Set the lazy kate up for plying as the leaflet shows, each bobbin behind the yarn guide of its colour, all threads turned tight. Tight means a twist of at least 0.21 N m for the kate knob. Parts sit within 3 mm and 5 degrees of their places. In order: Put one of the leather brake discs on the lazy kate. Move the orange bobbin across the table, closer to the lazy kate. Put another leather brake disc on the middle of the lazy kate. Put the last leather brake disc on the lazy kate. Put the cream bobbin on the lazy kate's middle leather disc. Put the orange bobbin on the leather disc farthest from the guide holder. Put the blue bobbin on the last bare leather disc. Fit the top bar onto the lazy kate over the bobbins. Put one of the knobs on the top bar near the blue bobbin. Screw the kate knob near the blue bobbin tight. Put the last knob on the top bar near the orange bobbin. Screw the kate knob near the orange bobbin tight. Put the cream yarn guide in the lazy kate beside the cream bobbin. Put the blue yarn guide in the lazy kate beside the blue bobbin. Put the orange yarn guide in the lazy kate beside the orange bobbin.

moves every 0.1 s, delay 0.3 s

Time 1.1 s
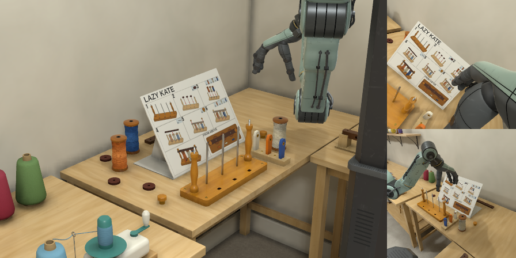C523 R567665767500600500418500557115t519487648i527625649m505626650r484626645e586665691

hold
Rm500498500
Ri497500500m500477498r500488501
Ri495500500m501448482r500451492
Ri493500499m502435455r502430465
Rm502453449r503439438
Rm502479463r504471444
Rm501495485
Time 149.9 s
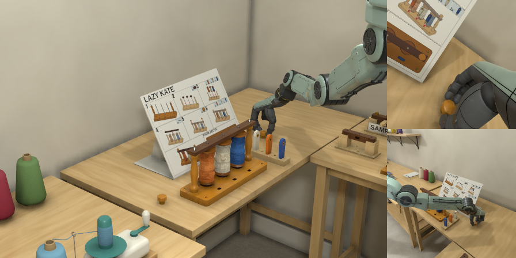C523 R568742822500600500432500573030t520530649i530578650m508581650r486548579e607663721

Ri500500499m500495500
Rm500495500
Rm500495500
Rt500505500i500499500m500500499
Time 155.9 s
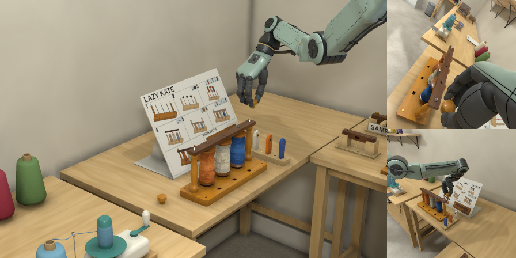C523 R550690767499600500428500431020t519534648i531574649m508573649r486551567e598627712

R499517496499493500500
R500511499
R500503500500499500500
Rt502514496i499493498m500494498r500501500
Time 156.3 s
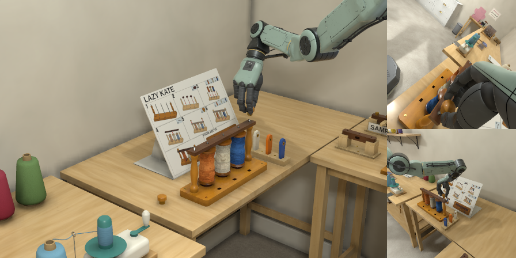C523 R547695760499600500451500413020t519534648i531574649m508573649r486551567e592624712

Rt502512497i499494498m500495498
hold
R500502500t501512497
R500505500
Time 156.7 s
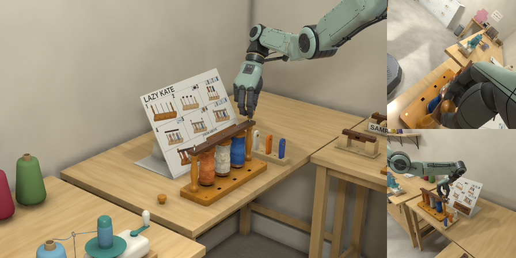C523 R547696760500600500452500412021t519534648i531574649m508573649r486552567e591622713

R499506500
R499506500
hold
hold
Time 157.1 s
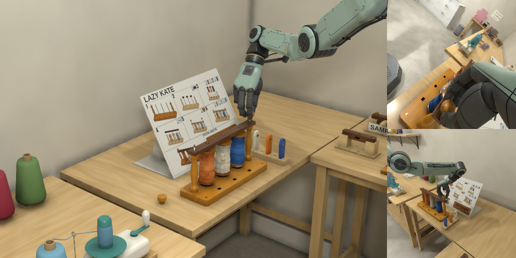C523 R547698760500600500452499412021t520534648i531574649m508573649r486552567e591622713

R500500500500513500500
R500500500500526499500
R501500499500530500500t501513497
R501500499501532501500t502516496i498492498m499493498
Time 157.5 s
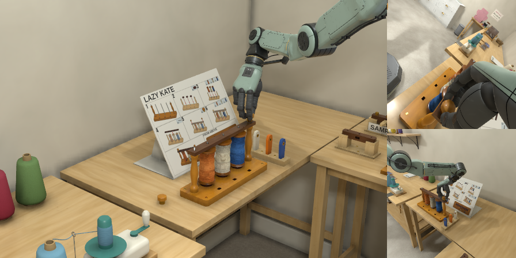C523 R547699760500600500450500413021t520534648i531574649m508573649r486552567e591621714

R500500499501535500500t503518495i498491497m499492497
R500500500500538500500
R501500500500540501500
R501500499500540501500
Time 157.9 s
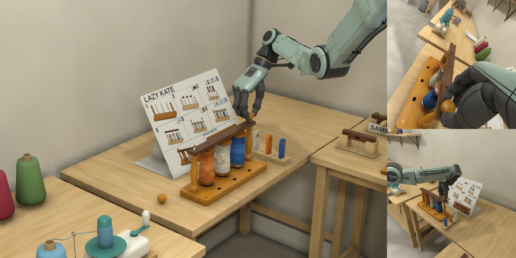C523 R547699760500600500416500446021t519534648i531574649m508573649r486552567e599635703

R500500499500540500500
R500500499500539500500
R500500499501536500500
R500500499501534500500
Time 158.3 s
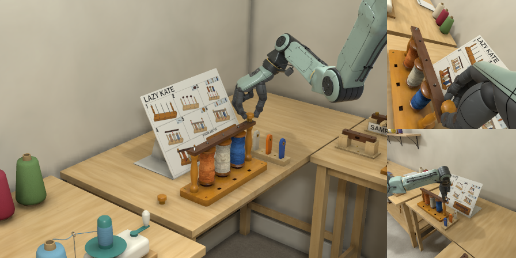C523 R547699761500600499400500502020t519534648i530574649m508573649r486552567e606647687

R500500498501533500500
R500500499500531500500
R500500499500530500500
R499500499501530500500
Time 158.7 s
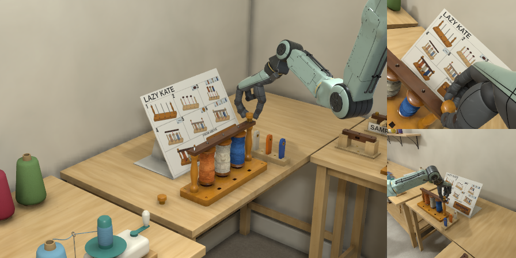C523 R547699761500600500416500554020t519534648i530574649m508573649r486552567e609653672

R499500499501530499500
R499500499500530499500
R499500499500530500500
R499500499500530500500
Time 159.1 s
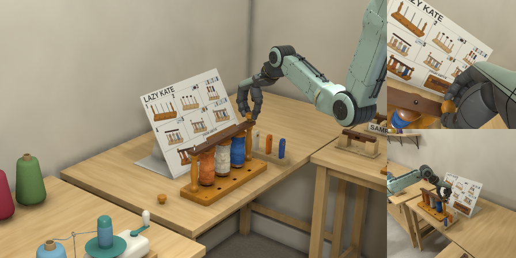C523 R547699761499600500448500586020t519534648i530574649m507573649r486552567e610656664

R499500499500530499500
R499500499500532499500
R499500499500533499500
R499500500500534500500
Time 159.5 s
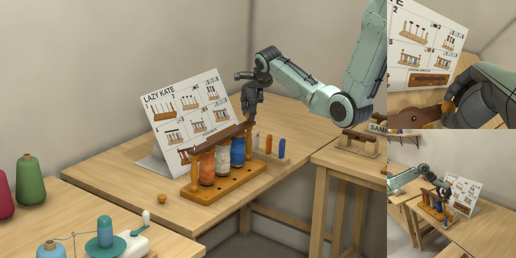C523 R548699761499600500491500600020t519534648i530574649m507573649r486552567e607656663

R499500500500537500500
R499499500499540499500
R498500500499540499500
R498500500499540499500
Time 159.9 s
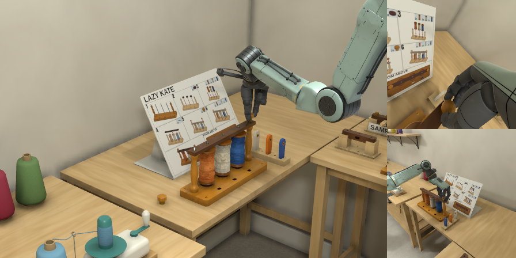C523 R548699760499600501541500591020t519534648i530574649m507573649r486552567e599653667

R499499500500540499500
R499499501500530499500
R499499501499514500500
hold
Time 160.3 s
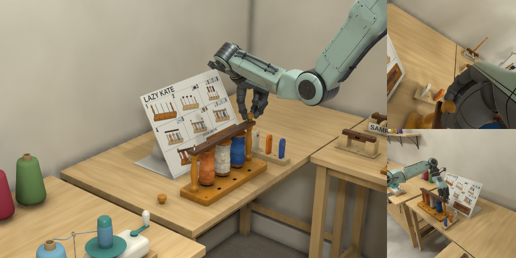C523 R548699760500600500586500551020t519534648i530574649m507573649r486552567e586645678

hold
R499499501500499500500t503512497i499493498m500495498
R499499501500498500500t501504499i500498499m500499499
R499499501500496500500t500499500i500501500m500501500
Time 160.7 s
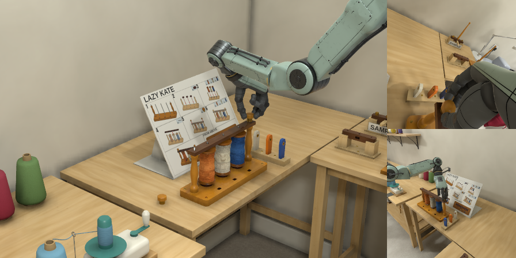C523 R548699760500600500594500534020t519534648i530574649m507573649r486552567e580639684

R499499501500491500500
R499500501500478500500t500499500i500501500m500501500
R500501500500466500500t500499500
R500500499500461500500t500497500i500503500m500502500
